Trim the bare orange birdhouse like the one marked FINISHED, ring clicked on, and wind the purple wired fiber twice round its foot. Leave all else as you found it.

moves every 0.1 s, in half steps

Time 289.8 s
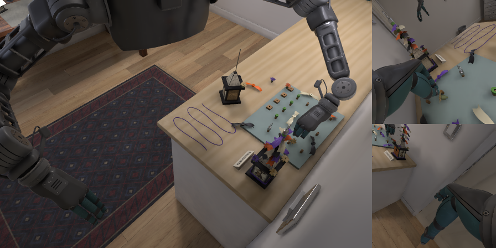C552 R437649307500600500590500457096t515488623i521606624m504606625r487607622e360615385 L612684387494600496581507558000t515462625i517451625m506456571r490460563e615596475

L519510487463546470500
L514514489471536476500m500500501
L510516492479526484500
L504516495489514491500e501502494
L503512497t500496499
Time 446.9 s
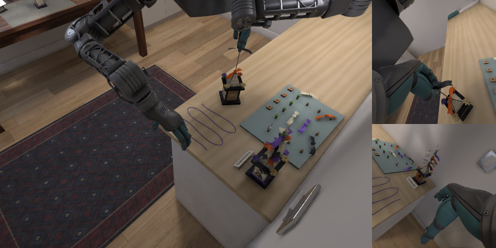C552 R490649360500600500590500457096t515488623i521606624m504606625r487607622e414614438 L555632453500600501475501403007t514465624i524443625m506442625r490459562e631578441

hold
hold
L500500500
hold
hold
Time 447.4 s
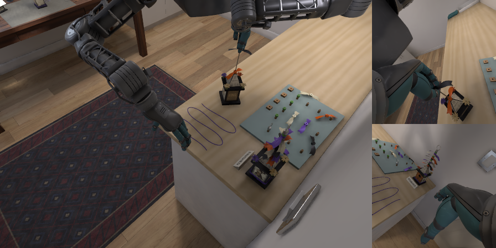C552 R490649360500600500590500457096t515488623i521606624m504606625r487607622e414614438 L555633453500600501475501403007t514465624i524443625m506442625r490459562e631578441

L501504498
L501510498
L501524498
L500540500
L500552500
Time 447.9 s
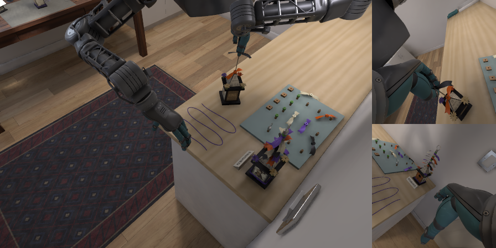C552 R490649360500600500590500457096t515488623i521606624m504606625r487607622e414614438 L555638452499600501475501403007t514464624i524443625m506442625r490459562e631581441

L502558501
L502560501e493524501
L501556498e494516499
L501542498e496514500
L500526500e497512501
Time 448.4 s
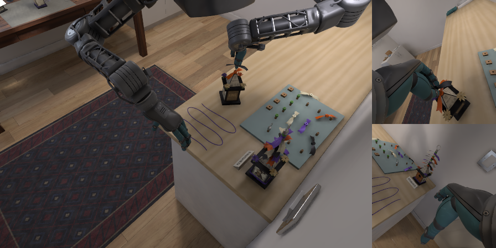C552 R490649360500600500590500457096t515488623i521606624m504606625r487607622e414615438 L555652452500600501475501403007t514464624i524443625m506442625r490459562e630587442

L500512500e497508501
hold
hold
hold
Lt501498500
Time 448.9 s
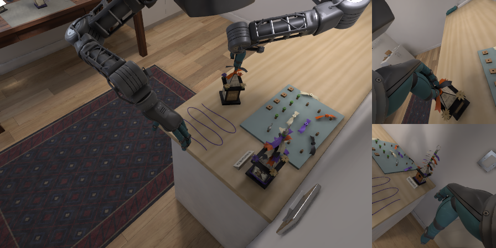C552 R490649360500600500590500457096t515488623i521606624m504606625r487607622e414615438 L555654452500600501475501403007t514464624i524443625m506442625r490459562e630588442

Lt500499500i500501500m500501500
Lt500501500i500499500m500499500
Lt500503500i500496500m500496500
Lt500505500i500494500m500494500
Lt500508500i500490500m500491500r500501502
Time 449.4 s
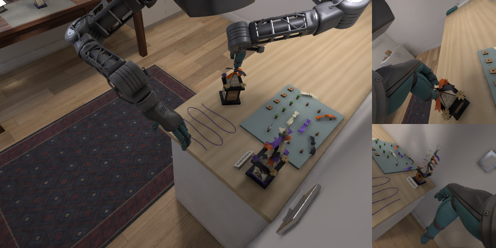C552 R490649360500600500590500457096t515488623i521606624m504606625r487607622e414615438 L555654452500600501475501403015t514468624i524439625m506437625r490459562e630588442

Lt501507500r500501503
Lm500496500
Lr500500502
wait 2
L499496502
L499488502
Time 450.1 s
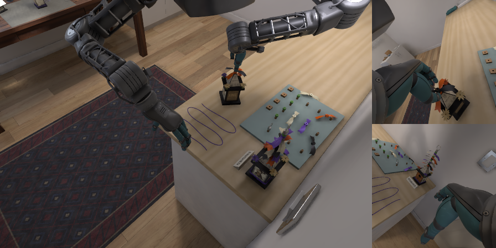C552 R490649360500600500590500457096t515488623i521606624m504606625r487607622e414615438 L555654452500600501475501403027t515474624i524432625m506432626r490460566e630588442

L500470500
L500452500
L500430500
L502416501499500497500e506458496
L512418499500496496500e511456501
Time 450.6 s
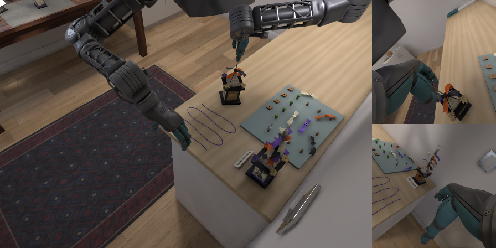C552 R490649360500600500590500457096t515488623i521606624m504606625r487607622e414615438 L555639452500600501475501403027t515474624i524432625m506432626r490460566e631581441

L524434496502490495500e522466510
L546474486504478491500e542480524
L564516474506466487500
L575554460505458485500
L575580446505454485500
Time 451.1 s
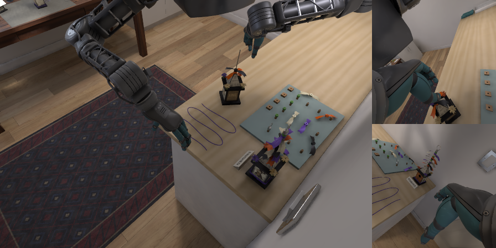C552 R491649360500600500590500457096t515488623i521606624m504606625r487607622e414615438 L569636447509600505499505400027t515474624i524432625m506432626r490460566e642578448

L570598437505452485500e533536533
L566604431502450486500e522536525
L565604431500450487500e513534519
L565604431499450488500e505536513
L564602432498452490500
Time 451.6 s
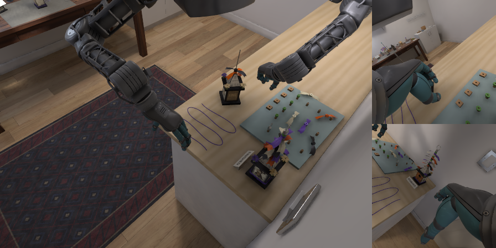C552 R490649360500600500590500457096t515488623i521606624m504606625r487607622e414615438 L588663430517598515544506410027t515474624i524432625m506432626r490460566e647588454

L562598436496454489500
L552586449495462491500
L540570461494470493500
L522546475495482496500e490516498
L508524486499492497500
